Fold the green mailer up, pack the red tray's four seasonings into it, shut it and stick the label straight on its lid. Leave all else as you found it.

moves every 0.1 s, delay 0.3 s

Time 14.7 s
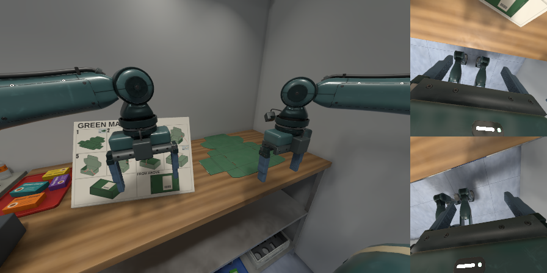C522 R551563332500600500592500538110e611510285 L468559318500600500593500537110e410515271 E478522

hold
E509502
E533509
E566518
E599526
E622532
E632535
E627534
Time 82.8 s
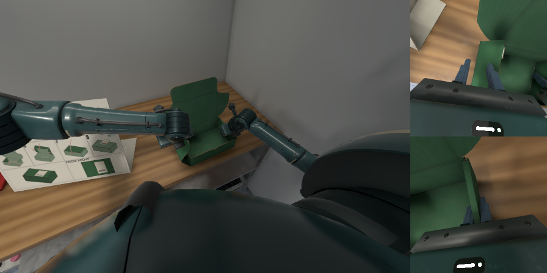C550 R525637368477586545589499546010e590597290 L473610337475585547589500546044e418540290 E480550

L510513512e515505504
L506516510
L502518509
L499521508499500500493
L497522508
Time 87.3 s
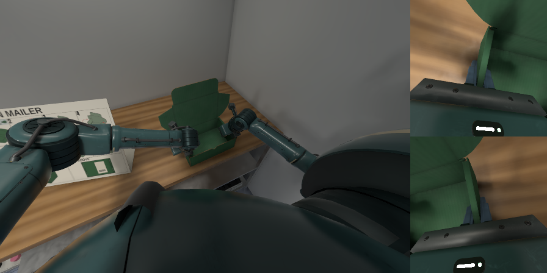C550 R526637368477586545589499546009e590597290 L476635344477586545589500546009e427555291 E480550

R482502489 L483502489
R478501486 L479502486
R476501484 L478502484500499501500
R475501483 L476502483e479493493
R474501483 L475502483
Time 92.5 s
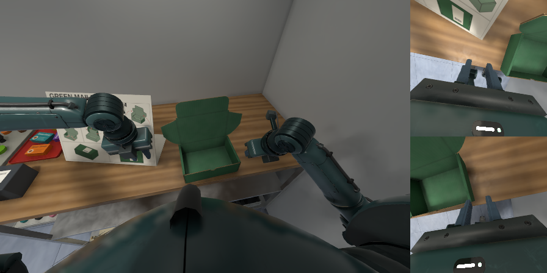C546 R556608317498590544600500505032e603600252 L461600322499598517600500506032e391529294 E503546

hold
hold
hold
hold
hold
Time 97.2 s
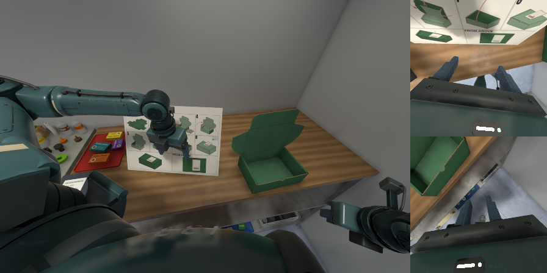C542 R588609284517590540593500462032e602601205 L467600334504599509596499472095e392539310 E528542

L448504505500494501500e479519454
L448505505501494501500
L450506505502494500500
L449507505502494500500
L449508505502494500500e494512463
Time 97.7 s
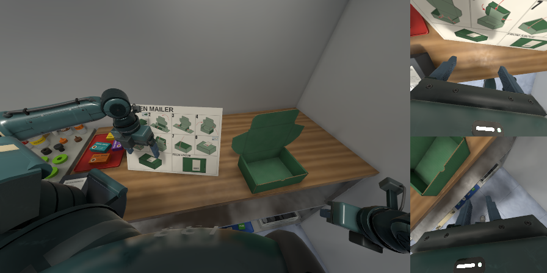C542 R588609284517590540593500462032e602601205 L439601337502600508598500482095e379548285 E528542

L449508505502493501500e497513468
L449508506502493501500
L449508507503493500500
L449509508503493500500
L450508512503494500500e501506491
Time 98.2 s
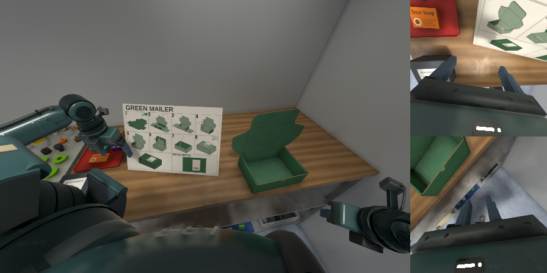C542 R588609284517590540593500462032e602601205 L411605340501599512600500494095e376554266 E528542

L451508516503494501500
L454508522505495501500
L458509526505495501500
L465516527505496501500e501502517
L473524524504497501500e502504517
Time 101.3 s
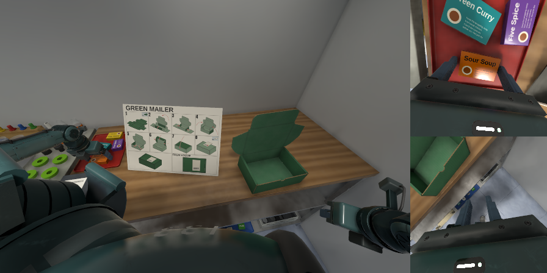C542 R588609284517590540593500462032e602601205 L372637361498597524600500509092e378557277 E528542

L500500500
L500500500500500500497
hold
L500500500500500500497
hold
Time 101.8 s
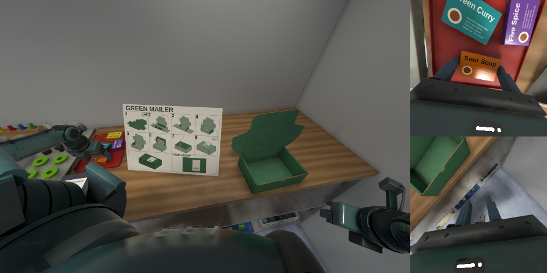C542 R588609284517590540593500462032e602601205 L372637361497597524599500510083e378556277 E528542

L500500500500500500497
hold
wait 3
L500489500e499502495
L500476500e498501492
L500463500e498500490
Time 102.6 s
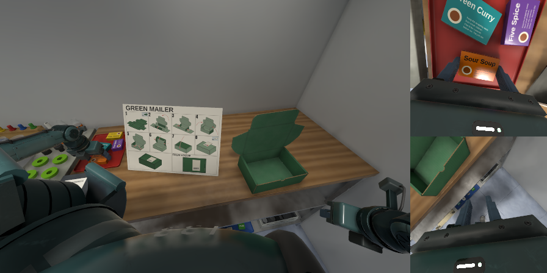C542 R588609284517590540593500462032e602601205 L372637361497597524599500510079e378556277 E528542

L502455498
L509454492499502500500
L517459482497504500500
L527472473496506499500e498501478
L535485468495508499500e499503478
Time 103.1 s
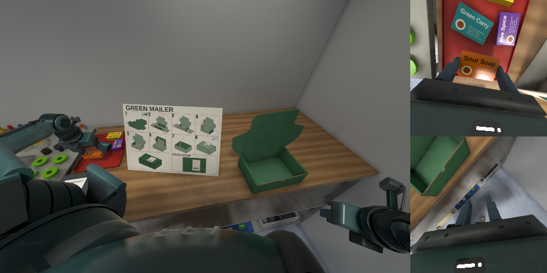C542 R588609284517590540593500462032e602601205 L373620360497597524600500510079e376556271 E528542

L542492470495509500500e500503484
L547493476495509500500e500501492
L550493482496511500500
L552493486497514500500
L553492490497514500500e500495517
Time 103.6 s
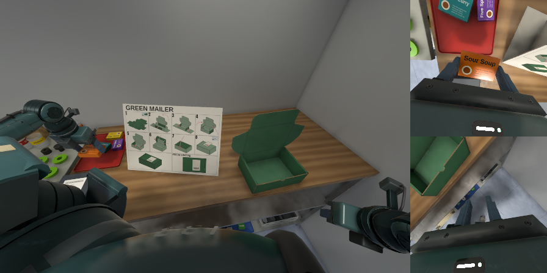C542 R588609284517590540593500462032e602601205 L390608345500599517600501496079e376556262 E528542

L553492493497513500500e501496524
L553492495498513500500e502493529
L552492495498512500500e503491532
L552493495497512500500
L553493496498513500500
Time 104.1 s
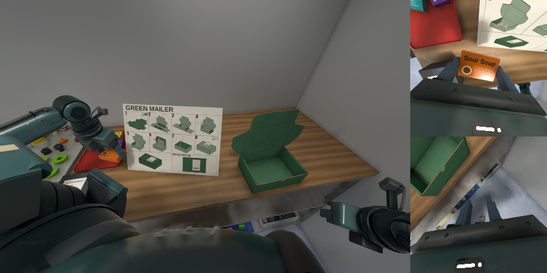C542 R588609284517590540593500462032e602601205 L418604339502599512596501473079e376553271 E528542

L553495495498513500500
L552496494498512500500
L552498494499512499500
L552500493501512498500
L552502493502512498500
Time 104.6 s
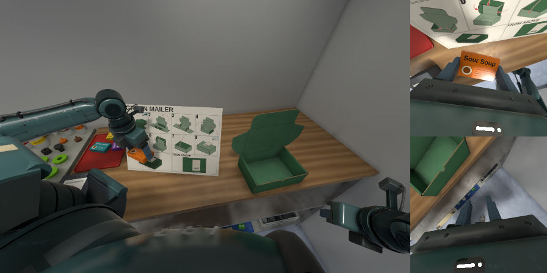C542 R588609284517590540593500462032e602601205 L447601336503600507587501451079e382544295 E528542

L552503494502513498500e535483542
L552505494501513498500e541484541
L552505494501512498500e544487538
L552506493502512497500e546490533
L552506494502513497500
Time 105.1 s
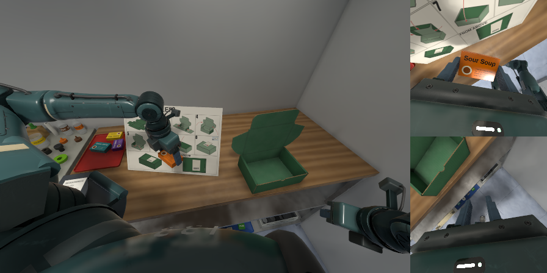C542 R588609284517590540593500462032e602601205 L475602332507600507573500432079e400535318 E528542

L552506496502513498500
L553506498501512498500
L552506501501510498500
L552505503501509498500e551499512
L552505505501508498500
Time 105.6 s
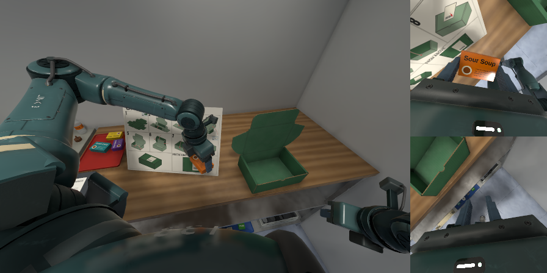C542 R588609284517590540593500462032e602601205 L504605328512599508555500417079e428532334 E528542

L552505507502507497500
L552505508501506497500
L551505510501506498500
L551505511501506498500
L551505511501506498500e543509494
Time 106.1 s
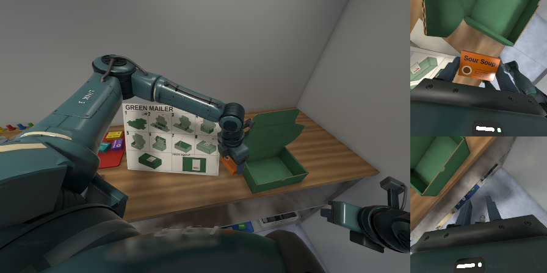C542 R588609284517590540593500462032e602601205 L532608330516598507541500409079e454534338 E528542

Re500498498 L551505511501506498500e544508490
L551506512502506498500
L550506512502506498500
L547504511501506498500
L538503509501504498500
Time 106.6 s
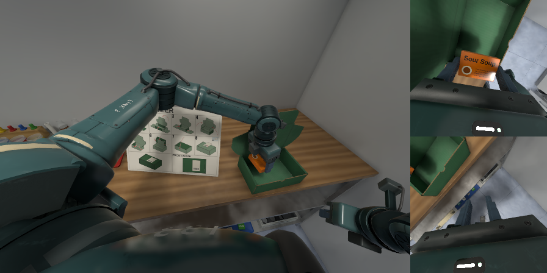C542 R588610284517590540593500462032e602602205 L561612334520598506531499405079e479540334 E528542

L527502508501503498500
L514501505
L504500503
hold
hold
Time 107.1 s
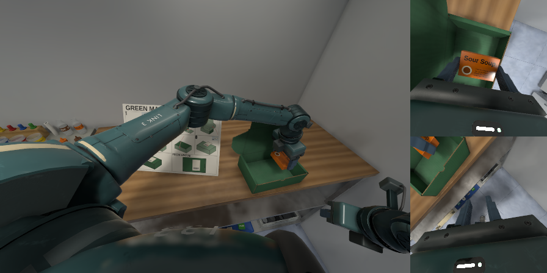C542 R588609284517590540593500462032e602601205 L581614338523597505522500403079e495546325 E528542

hold
hold
L501510504
L502521507
L502533505
L501539502e508520491
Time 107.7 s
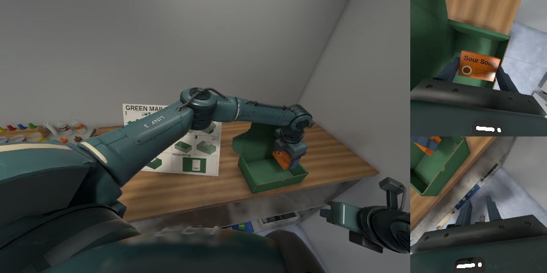C542 R588609284517590540593500462032e602601205 L582615339524597505523500403079e496547325 E528542

L500536501
L500527501
L500520500
L500515499501500500509
L500508500
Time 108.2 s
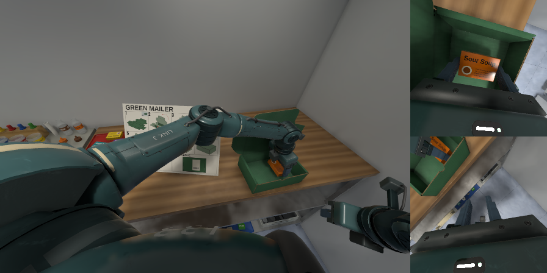C542 R588609284517590540593500462032e602601205 L583633341524597505523500403079e500557320 E528542

L500502501500500500500
hold
hold
hold
L500498500
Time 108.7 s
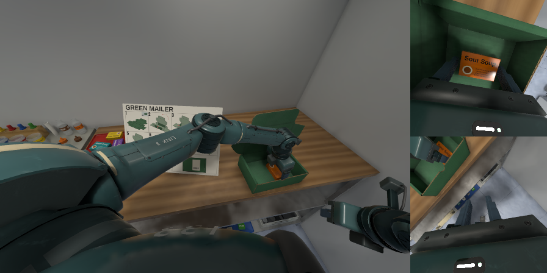C542 R588609284517590540593500462032e602601205 L583637341524597505523500403088e501560318 E528542

L500489500
L500478500
L500464500
L499455498500500500505e492471512
L493454493e487466515
L485460487499498501500e480469516
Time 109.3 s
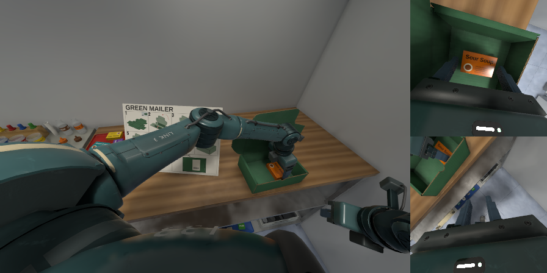C542 R588609284517590540593500462032e602601205 L583628341524597506523500403088e499555322 E528542

L469475487499496502500
L455488490499495502500
L448496491499494502500
L447497491499494502500
L447497491499494502500e456487512
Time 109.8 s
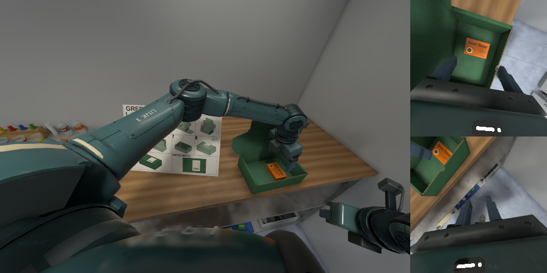C542 R588610284517590540593500462032e602601204 L570611336522597507527500404093e484541332 E528542

L447497491498494502500e454489509
L447497491498494502500e454491506
L448497491499494502500e455491503
L448497492499494502500e455493500
L447496493499494502500e453495497
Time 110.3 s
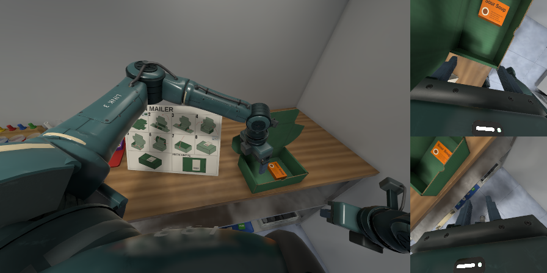C542 R588609284517590540593500462032e602601205 L539608331518598507539500408093e459534338 E528542

L447496495499493502500e451497494
L447496497498492503500e450498491
L447495499498491503500e450498486
L447495501498489502500e449499481
L448495503498488502500
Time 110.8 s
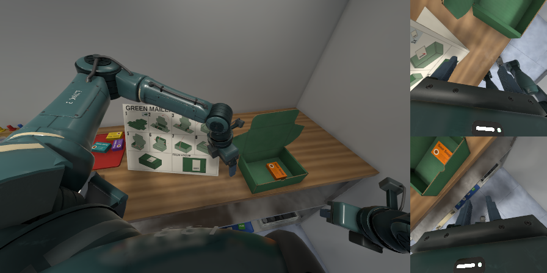C542 R588610284517590540593500462032e602601205 L513606328514599508549500413093e433532336 E528542

L448494506498488502500
L448494507498488502500
L448494507498487502500
L448495507499487502500
L448495507499488502500
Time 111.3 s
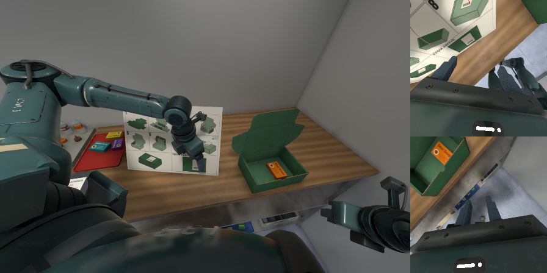C542 R588608284517590540593500462032e602601205 L484602331510599507567499426093e405534322 E528542

L447496507498488503500
L447498507498488502500
L448501507500488501500
L447502507503487500500
L447504506504487500500e484521450
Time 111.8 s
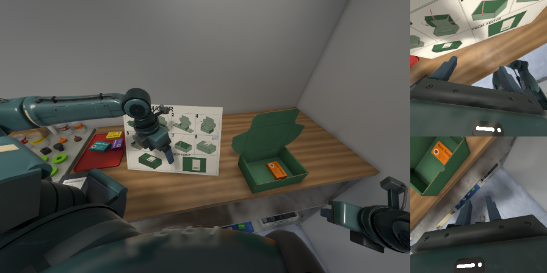C542 R588609284517590540593500462032e602601205 L456600334505600506582499443093e384543299 E528542

L448506506505488499500
L449508506505488499500
L448509505504488499500
L448508505505488499500e499512463
L448508506505488499500e501512468
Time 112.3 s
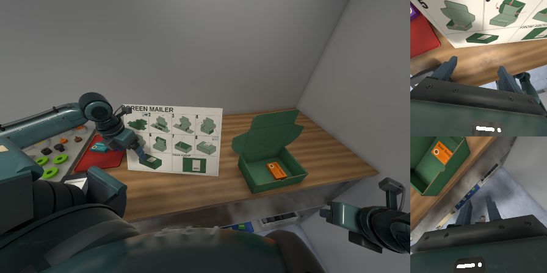C542 R588610284517590540593500462032e602601205 L427603338505599514593501464093e376554272 E528542

L449508512505487499500e502509480
L451508518505487499500e501504490
L456508525505489500500e501504503
L460506532506491500500e500501512
L467505540506494500500e500499523
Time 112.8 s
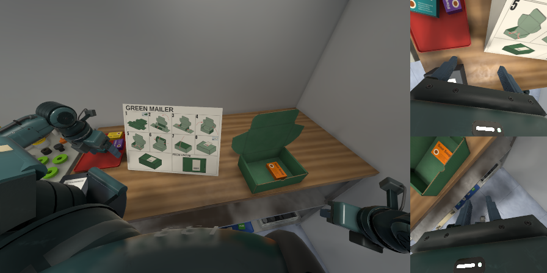C542 R588609284517590540593500462032e602601205 L399607344503597524599500487093e376558258 E528542

L473504545506496500500e500495531
L479503549505496501500e502493537
L483502551505496501500
L485501552506497501500
L485501551505497501500
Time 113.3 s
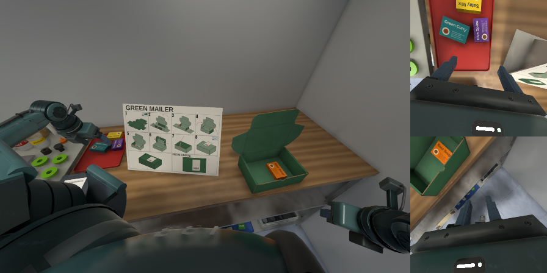C542 R588609284517590540593500462032e602601205 L382610365500594533600500499093e377557271 E528542

L484501552505497500500
L484502551506497500500
L486509546505497501500
Re500500500 L489518538504497501500e531486550
L494523524503498501500
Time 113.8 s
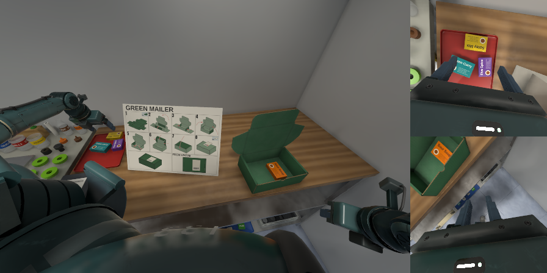C542 R588609284517590540593500462032e602601205 L373612392498591542600499505093e383546296 E528542

L499529512
L501519504
hold
L501500500
hold
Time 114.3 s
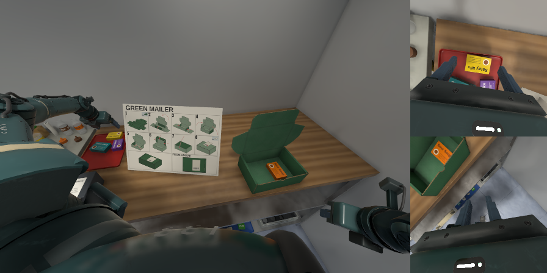C542 R588609284517590540593500462032e602601205 L370622403497589545600500508093e394544312 E528542

hold
L502510500500498500500
L503520499500497500500
L502524500500497500500
L501522500500498500500
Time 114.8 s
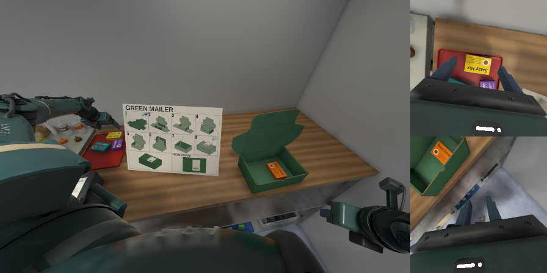C542 R588609284517590540593500462032e602601205 L370624403496589545600500509093e394545313 E528542

L501519500e506515504
L500517500
L499511500
hold
hold
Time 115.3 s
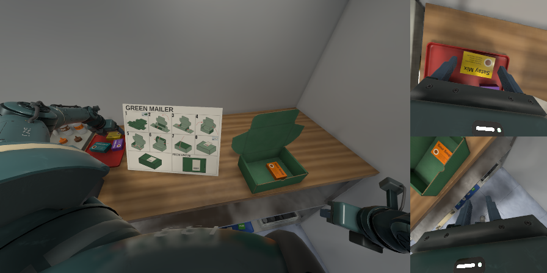C542 R588609284517590540593500462032e602601205 L371636403495589545599500512093e398552316 E528542

L501500500500500500497
L500500500
L500500500500499500497
hold
L500500500500500500497
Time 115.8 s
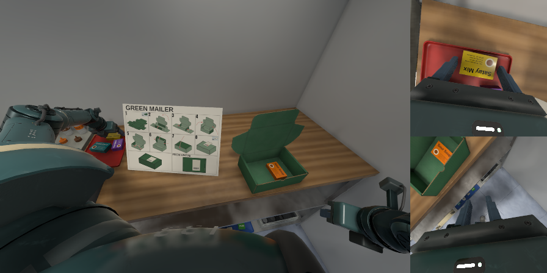C542 R588609284517590540593500462032e602601205 L371637403495589545599500512090e399553316 E528542

hold
L500500500500500500497
hold
L500500500500500500497
hold
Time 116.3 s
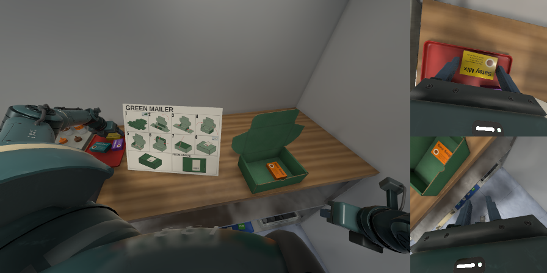C542 R588609284517590540593500462032e602601205 L371637403495589545599500513081e399553316 E528542

L500500500500500500497
hold
L500500500500500500497
hold
hold
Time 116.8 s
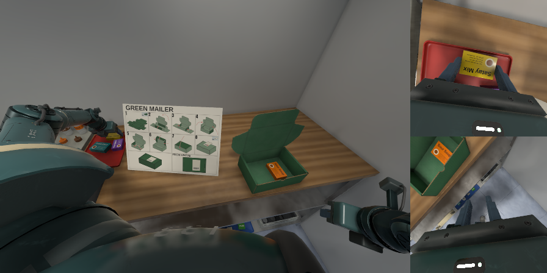C542 R588609284517590540593500462032e602601205 L371637403494589545599500513074e399553316 E528542

hold
L500489500
L500476500
L500463499
L502456496
L505457486499501500500
L509463474497502500500
L512476461496503499500
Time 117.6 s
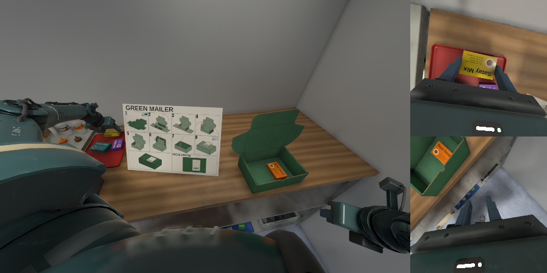C542 R588609284517590540593500462032e602601205 L371625403494589545599500513074e392545310 E528542

L514489453496503499500
L515497450495504500500
L517499449495504500500
L517499449494504499500e489504456
L517499449494504499500e492503458
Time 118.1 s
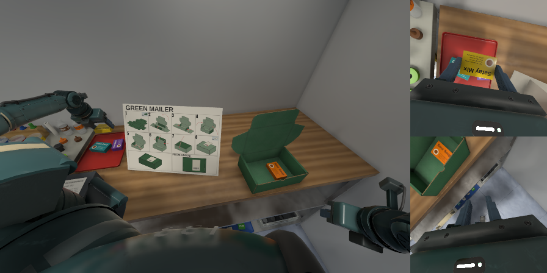C542 R588609284517590540593500462032e602601205 L377610384496591540600500509074e379545286 E528542

L520498450494504499500e495502462
L524497452494505499500e497498465
L531497457494506500500e499498473
L537496463493508500500
L544494471493511500500
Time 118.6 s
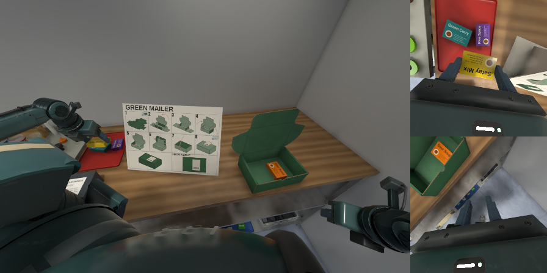C542 R588609284517590540593500462032e602601205 L386608357499595532600500502074e375546264 E528542

L548493478493513501500
L551493485494514501500e500496517
L552493491494514501500e501501527
L552492494495513501500
L552492495495512501500
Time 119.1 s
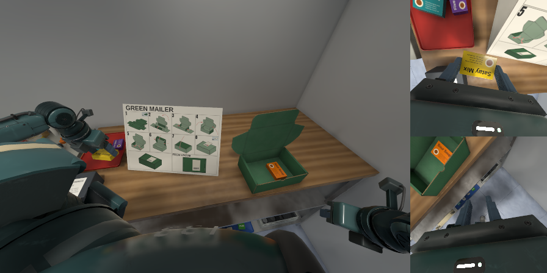C542 R588609284517590540593500462032e602601205 L408605341502598521599502483074e374544263 E528542

L553493495495512501500
L553494495495513501500
L553496494495513501500
L552497494496513500500
L553499494499513498500
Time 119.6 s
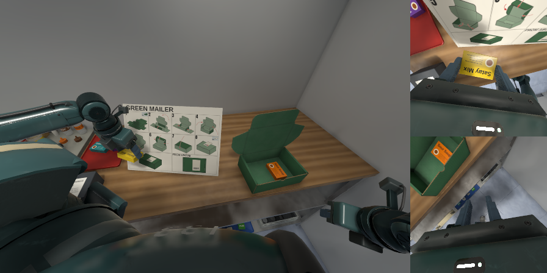C542 R588609284517590540593500462032e602601205 L437601337503599512592502460074e378542285 E528542

L552501494502512497500
L552502493504512496500
Re500500500 L553504493504513496500e530498537
L552506493503513496500
L552506494503513496500
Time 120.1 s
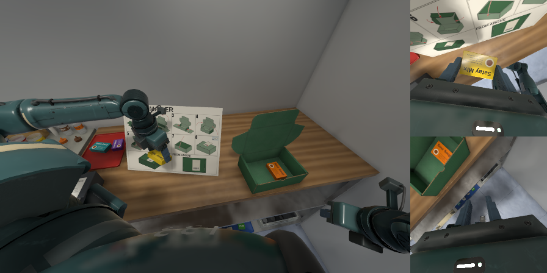C542 R588609284517590540593500462032e602601205 L465601333507599509580500440074e391542309 E528542

L552506493504513496500
L552506494504513496500
L552506496504513496500e543503526
L552506498503512496500e545500523
Re500500500 L552506500503510496500
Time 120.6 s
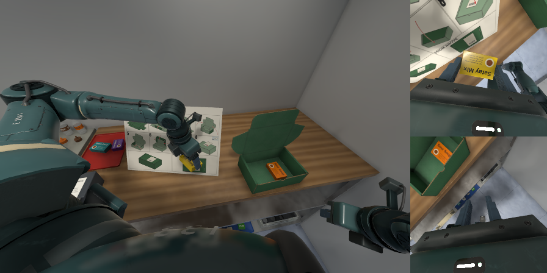C542 R588609284517590540593500462032e602601205 L494604329516598512562499422074e412543327 E528542

L552505502503508496500
L552505503502507495500
L552506505502507495500
L552506507502506496500
L552505508501506496500
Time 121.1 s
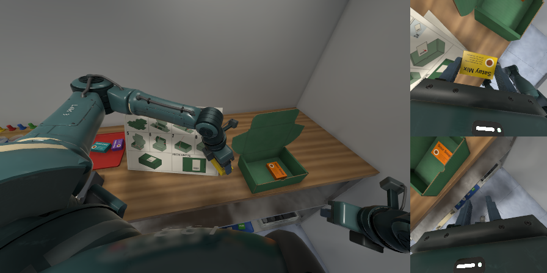C542 R588609284517590540593500462032e602601205 L522607328526596513546500411074e437544337 E528542

L552505509501506496500
L551505510502506495500
L551505510502506495500
L551505509502506496500
L551505509502506496500e540504490
